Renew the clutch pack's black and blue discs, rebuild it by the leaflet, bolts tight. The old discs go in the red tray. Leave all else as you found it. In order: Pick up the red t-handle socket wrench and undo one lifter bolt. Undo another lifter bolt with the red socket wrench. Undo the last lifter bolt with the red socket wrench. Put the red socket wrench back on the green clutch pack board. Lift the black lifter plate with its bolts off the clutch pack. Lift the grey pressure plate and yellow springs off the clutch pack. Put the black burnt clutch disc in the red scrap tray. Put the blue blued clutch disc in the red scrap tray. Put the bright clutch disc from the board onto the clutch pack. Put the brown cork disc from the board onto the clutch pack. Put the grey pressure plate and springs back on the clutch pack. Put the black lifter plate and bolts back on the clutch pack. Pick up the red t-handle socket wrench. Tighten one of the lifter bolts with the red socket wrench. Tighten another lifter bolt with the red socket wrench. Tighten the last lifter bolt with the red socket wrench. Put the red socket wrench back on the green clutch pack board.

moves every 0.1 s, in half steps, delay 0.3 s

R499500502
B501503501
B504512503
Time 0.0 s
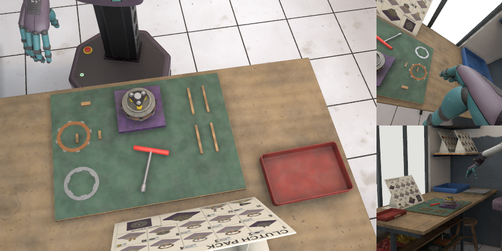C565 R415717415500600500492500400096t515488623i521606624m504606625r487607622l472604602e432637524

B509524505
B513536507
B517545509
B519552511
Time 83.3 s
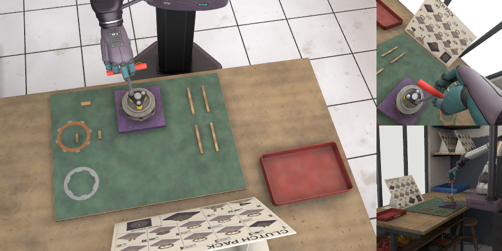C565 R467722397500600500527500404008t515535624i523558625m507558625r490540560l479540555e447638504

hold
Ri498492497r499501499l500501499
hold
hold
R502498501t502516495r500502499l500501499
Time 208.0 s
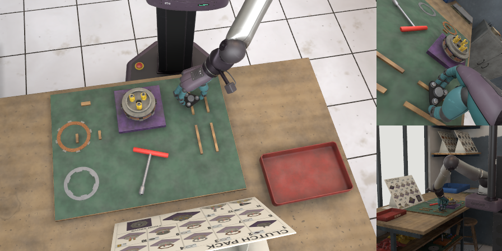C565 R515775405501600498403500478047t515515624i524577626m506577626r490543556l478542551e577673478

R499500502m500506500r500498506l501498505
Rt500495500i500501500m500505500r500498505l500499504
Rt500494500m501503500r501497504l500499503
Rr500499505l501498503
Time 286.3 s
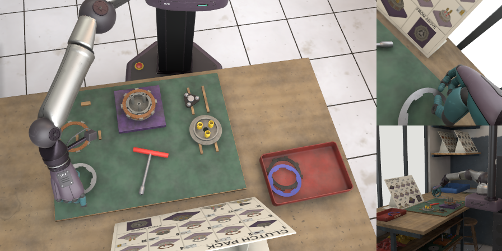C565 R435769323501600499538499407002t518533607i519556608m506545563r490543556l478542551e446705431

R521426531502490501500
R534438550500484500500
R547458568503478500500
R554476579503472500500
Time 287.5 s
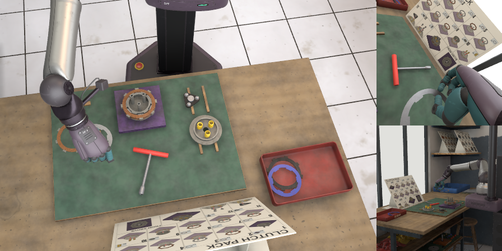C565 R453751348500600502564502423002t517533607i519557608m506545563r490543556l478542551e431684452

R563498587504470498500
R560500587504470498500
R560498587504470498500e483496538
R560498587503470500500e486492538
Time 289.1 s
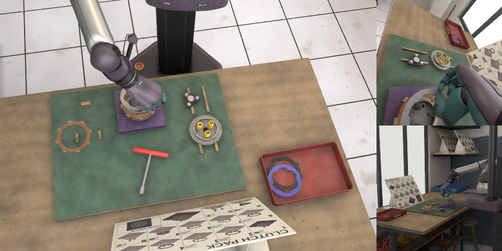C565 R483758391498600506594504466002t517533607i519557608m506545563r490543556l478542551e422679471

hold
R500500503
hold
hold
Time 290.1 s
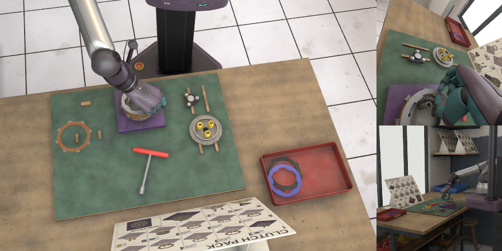C565 R483764391501600505593501464002t517533607i519557608m506545563r490543556l478542551e421684471

R502510501
Rt501504497i501496498
R502504501t500501499i500498499
Rt500499500i500501500
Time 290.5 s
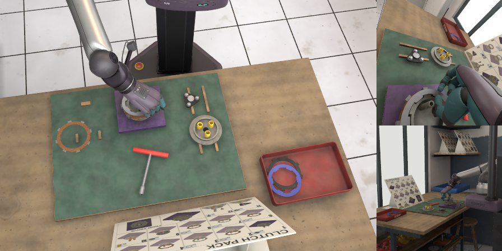C565 R483766391504600504592497461002t517533607i519557608m506545563r490543556l478542551e420686472

Rt500496501i500503500
Rt500494501i500506500
Rt500496500i499508500m500499505r500498504l501498503
Rt500499499m500498507l500499503
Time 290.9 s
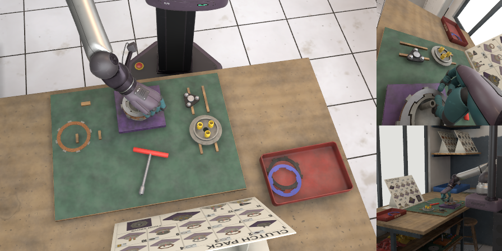C565 R483767391504600504592497461003t517533607i519557608m506545563r490543556l478542551e420687472

R502498501m500499509r500498507l501498505
Rm500500506r500500504l500499503
Rm500501504r500500504l500500502
Rr500500502l500500502
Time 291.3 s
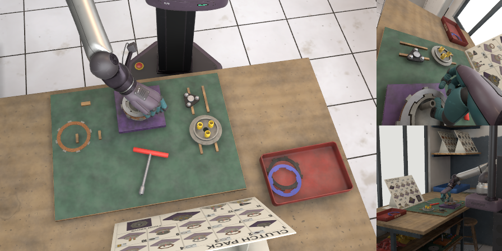C565 R483767390504600504592497461011t517528607i518565608m506543568r490541559l478541554e420687472

Rr500500502
Rm500500501r500500502
Rl500500502
Rr500499501
Rr500499501l501500501
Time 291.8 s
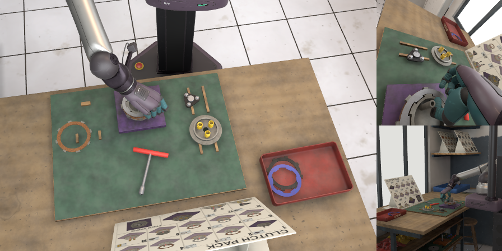C565 R483767390504600504592497461011t517529607i518566608m506544574r490541565l478540558e420687472

hold
R502490501e497504503
R503476503
R502456504l500499501
R500438503
R502440501
R502460501
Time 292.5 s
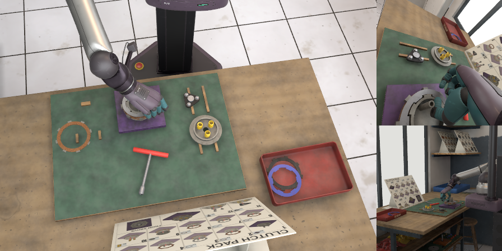C565 R483766390504600504592497461011t517529607i518566608m506544574r490540566l479540559e420687472

hold
hold
hold
hold
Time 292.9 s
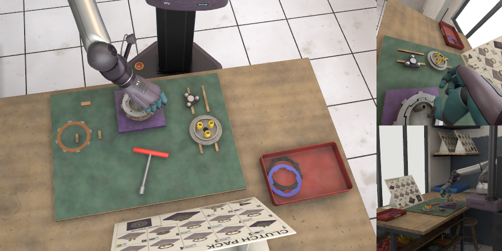C565 R483757391504600503592497461011t517529607i518566608m506544574r490540566l479539560e420682474

R502474501
R502450501
R502432501
R500434503
R500452503
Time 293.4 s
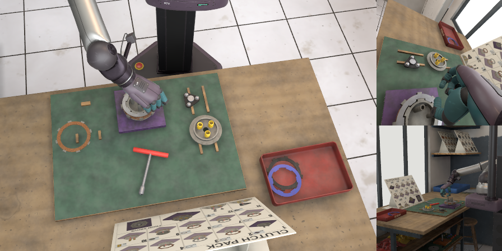C565 R483756390504600504592497461011t517529607i518566608m506544574r490540566l479539560e420682474

R500474503
hold
hold
hold
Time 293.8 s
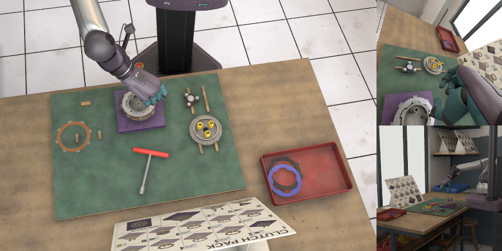C565 R483746390504600503592497461011t517529607i518566608m506544574r490540566l479539560e422676476

hold
Rt500495505i499508504m500501505r500500501
Rt500477514i498528508m499510521r499501514l500500505
Rt500454511i501547505m497544539r497524541l499506528
Rt498446497i502551495m498577530r494565545l495540544
Rt496459488m501576511r498582525l488577525
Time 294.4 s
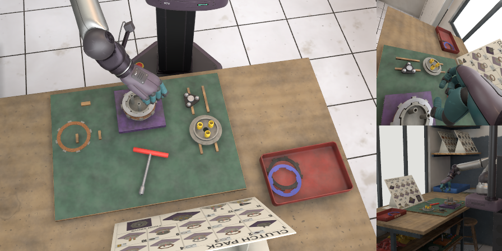C565 R483745391504600504592497461012t517528608i517567609m506544575r490540566l479539560e422676476

Rt498479487i503518492m499548494r501562501l490578496
Rl496546483
Rt501497496r501514492l502514488
R500500503500504500500t501502503i501495505m500494506r500499503l504497503
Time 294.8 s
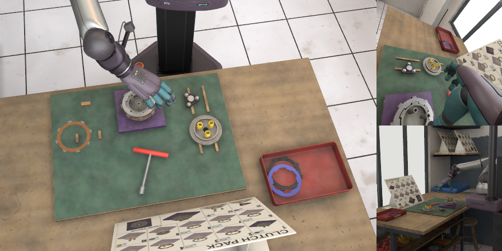C565 R483745391504600504592497461096t515469611i518625609m505621612r486609615l470594604e422676476

R488506508500522500500t500511509i500488510m500488510r499492508l503495505
R474512515498546499500i500488510m500487510l501494505e498472556
R462520520497568500500t500511507i500494504m500494504r500495504l500496504e506448573
R457528524497578500500t500505503m500499500r500497502e518434572
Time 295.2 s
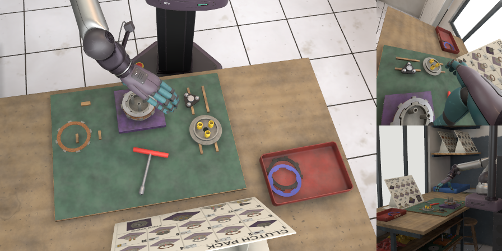C565 R483745391504600504592497461096t515465607i521629608m504629610r488627607l471619590e422676476

R461542522497572500500t500498499i500497501m500499500
R469556518497558500500t500494496i500497503m500497502
R481564513497538500500t500499499
R489564507t500503502
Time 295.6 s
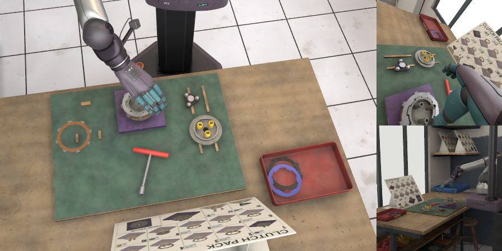C565 R478748393505600501575497434096t515478617i521618616m504618618r487617616l472613596e423669486

R497548503i500499500
Rt500503502i500498500
R500508503500500500500t503501501i500500499
Rt500501500
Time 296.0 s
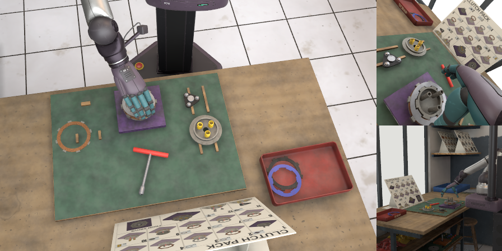C565 R473758395505600499555496417096t515476616i521615619m504615620r487616617l471613596e426663488

Ri500501500
R502500501
R502504501
R502514501
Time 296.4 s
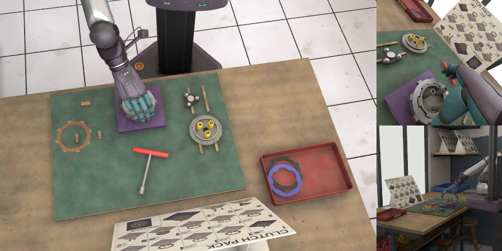C565 R473761395505600499555496417096t517478618i521614619m504615620r487616617l471613596e425664486

R500522500
R500528497
R500524497
hold
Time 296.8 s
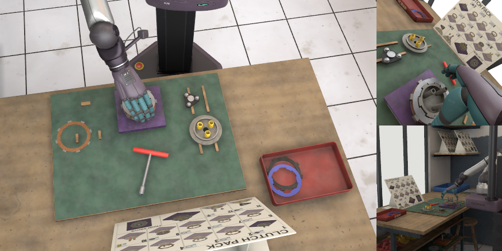C565 R473762395505600499555496417096t515479618i521615619m504615620r487616617l471613596e425664486

hold
hold
Rt500510505i500488506m500488505r500487505l501490507
Rt500511506
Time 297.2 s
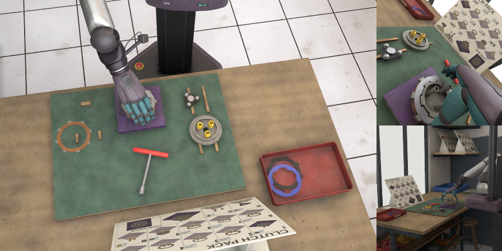C565 R473766394505600499555496417096t515479618i521615619m504615620r487616617l471613596e424666484

Ri500487505m500489504r500489504l501490506
Rt500501500i500490502m500491501r500490501l500491505
Rt500496497i500488500m500487500r500487500
Ri500499500m500488500r500488500
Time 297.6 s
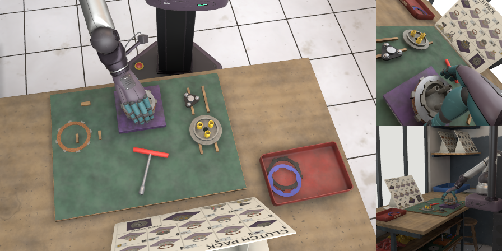C565 R473766394505600499555496417096t515485621i521607624m504606624r487606621l472606601e424666484

Rt500504502i500500501m500501500r500499500l500497501
Rt500511504i500499501r500501500
Rm500503500r500501500
Ri500497500
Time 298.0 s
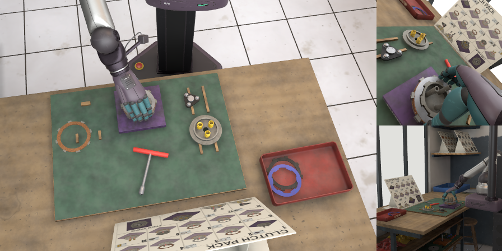C565 R473766394505600499555496417096t516482620i521597625m504596625r487594621l472597606e424666483

Rt499507502m500499500
Ri500495501m500497500
hold
hold
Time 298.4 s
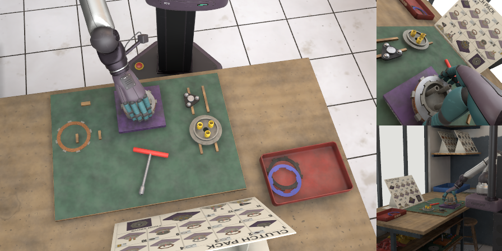C565 R473766394505600499555496417096t516487622i521599625m504600625r487596621l472595607e424666484

Rt500503501i500498500m500499500r500499500
Rt500501500i500501500m500501500r500501500
Rt500498500i500503500m500503500r500503500l500502499
Rt500496499i500504500m500505500r500505500l500503499
Rt500493497i500509497m500510498r500515498l500510495
Rt500494496i500511495m500512496r500517496l501514491
Rt500498498m500509497r500512496l501510493
Rt500501499m500504498l500507495
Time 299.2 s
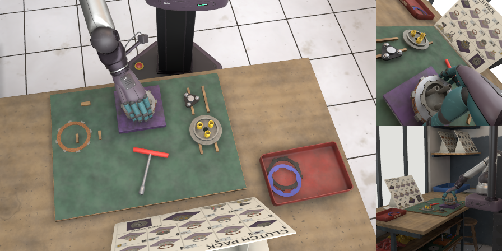C565 R473766394505600499555496417096t515482621i521603625m504603625r487600621l472598606e424666484

Rt500503501i500501499r501500500
hold
hold
hold
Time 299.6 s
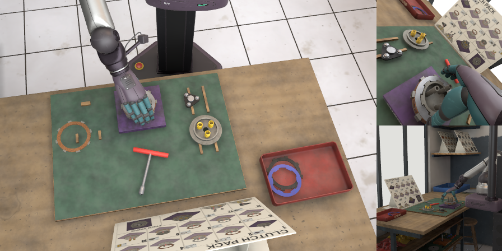C565 R473766394505600499555496417096t515480619i521613620m504613621r487614617l472611597e424666484

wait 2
R502490501
R502472501
R502458501
R500450503
R500456503
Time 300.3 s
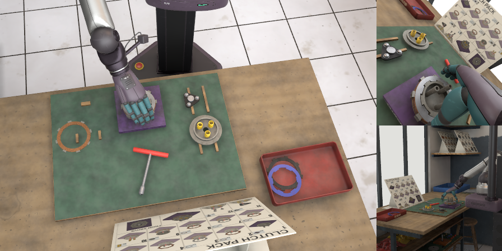C565 R473766394505600499555496417096t515481619i521613620m504613621r488614618l472611597e425666484

R502472504
R502486501
hold
hold
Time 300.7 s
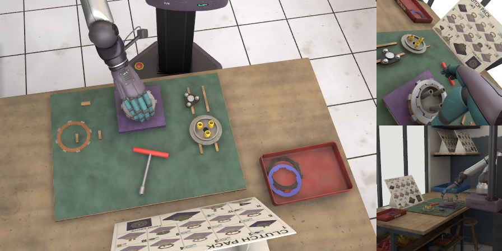C565 R473758394505600499555496417096t515481619i521613620m504613621r488614618l472611597e426662487

hold
R502474501
R500448503
R500428503
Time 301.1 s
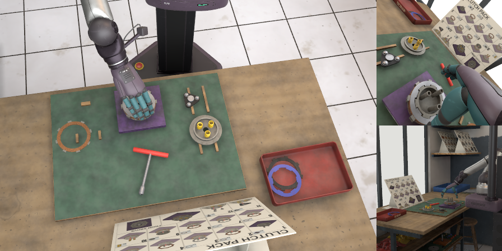C565 R473758394505600499555496417096t515481619i521613620m504613621r488614618l472611597e426662487

R502428504
R502448501
hold
hold
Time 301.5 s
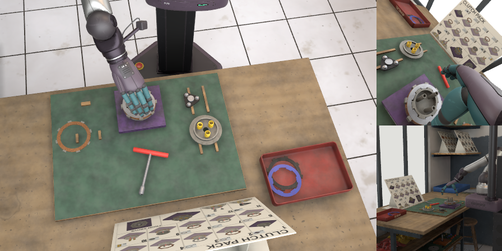C565 R473750394505600499555496417096t515481619i521613620m504613621r488614618l472611597e427660490

hold
hold
hold
hold
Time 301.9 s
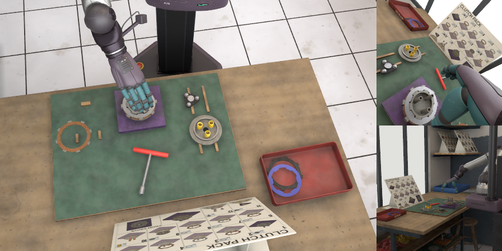C565 R473745394505600499555496417096t515481619i521613620m504613621r488614618l472611597e429657492

hold
hold
R500500500
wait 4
Rt500501501i499499501m500493501r500498500
Rt500503502i497497502m500467498r499477503l500491505
Rt500505503i495494503m501443480r500444491l502465510
Rt500507503i495494503m502442459r502432460l506435492
Rt500505502m502465461r503453450l507439461
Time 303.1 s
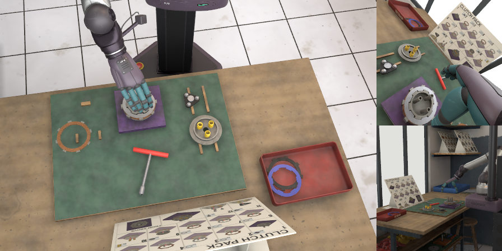C565 R473745394505600499555496417096t515481620i520612621m504602622r488608619l472610598e428657492

Rr502482463l505464457
Rl501492471
Rm501499494l500500490
Rr500500498l500501497
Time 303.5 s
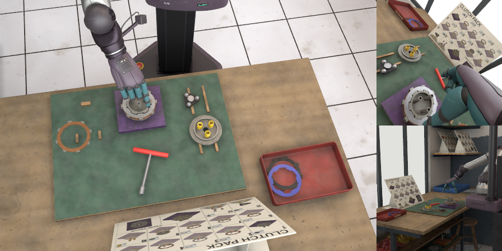C565 R473745394505600499555496417072t515488623i515606624m506545581r490540573l479538570e429657492

Rt500504501i500498501m500499496r500501495l500501498
R484500494500516500500t500516501i500488502
R457504482502536501500t500517498i500489502
R428508471502560501500t500514495i500489501
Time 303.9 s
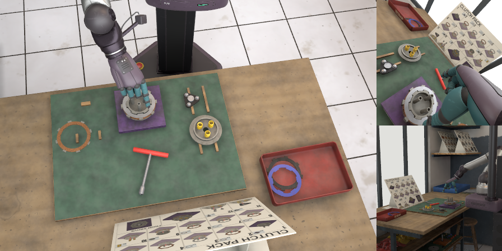C565 R473745394505600499555496417072t515488623i515606624m506544575r490540570l479539561e429657492

R407510461503576503500t500511488
R397510455503586503500t501510485i500498498
R391508453502592504500t501512488i500495491
R386506452500594503500t501513493i500492486
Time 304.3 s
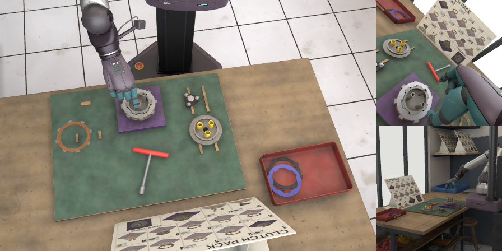C565 R466746391505600499536497407045t515507620i515591627m506543574r490540566l478539560e432652491

R385502450499594504500i501490483e635448386
R385500450499592504500i501491489e630472379
R388500450500592506500t500503500i501490495e628492372
R388502450500592506500i501490499e622514370
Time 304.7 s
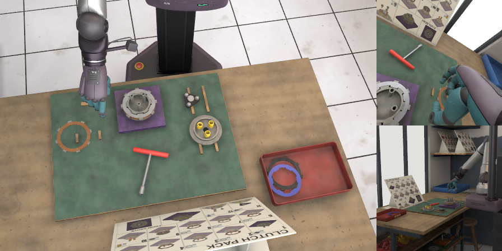C565 R446749382504600499480500402023t517523606i516580613m506543574r490540566l478539560e455637474

R388502450502592507500t500498500i501495500e608536371
R389506451502590507500i501495500e587558375
R395516454502586507500t500501500i500497500e562574382
R417534462500570506500
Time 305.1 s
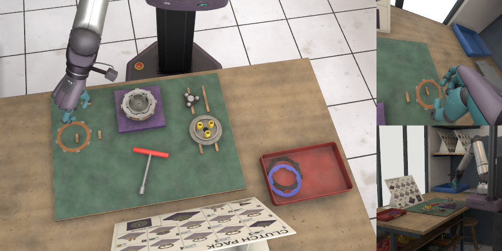C565 R429750375503600499439501421015t517526606i517570608m506543574r490540566l478539560e468636459

R444556474502548504500t500501500
R469572487500528503500t500502499i500497499m500500499r500500499l501500498
R485582496t500501500i500499500m500501500r500499500l501500500
R496582499t500502499i500497499m500500499r500500499l501500499
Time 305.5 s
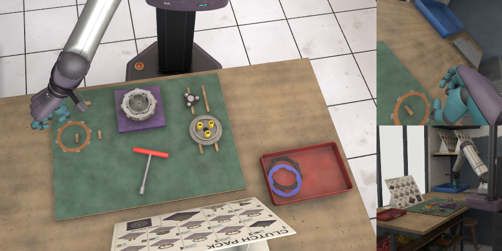C565 R413754368500600499411500455014t517526606i517567608m506543574r490540566l478539560e479646441

R500580503t501501500i500501500m500500501r500500501l500500501
R500562503
R500538503
hold
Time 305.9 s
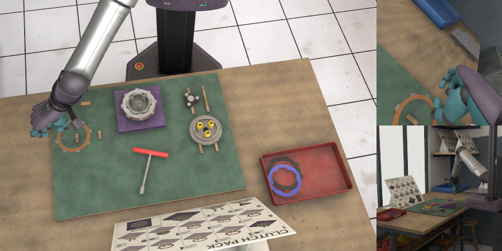C565 R410767366500600499407499463011t517528606i518565608m506543573r490540565l479539559e480657432

hold
hold
R502500501
R502512501
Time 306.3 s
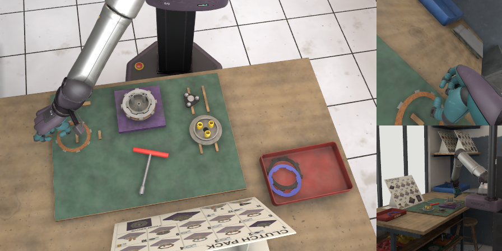C565 R410773367499600499407499463011t518528606i517566608m506543574r490540566l479539560e480662428

R502526501
R502532501
R502532501
R500526503
R499520502
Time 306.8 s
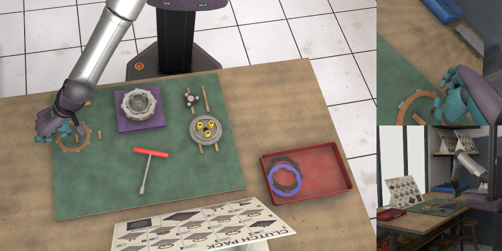C565 R411777366499600499407499463011t518528606i517566608m506543574r490540566l479539560e480664426

R499512502
hold
hold
R502500501t500505500i501496500
